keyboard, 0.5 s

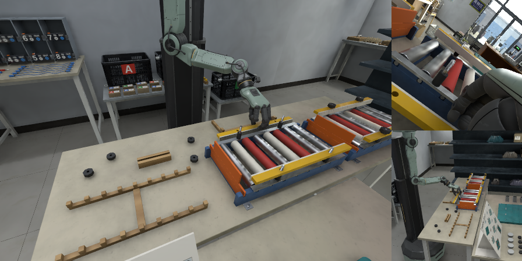R 286 437 654, 8 97 -21, 37 -22 -90, 33, tips 20 30 149, 31 82 150, 8 82 150, -13 48 79. Base. Camera 487, 1 59 81, 100 -2 0

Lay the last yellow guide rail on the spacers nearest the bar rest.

> f5 x9 thumb 0 5 0 index 0 -5 0 middle 0 -6 0
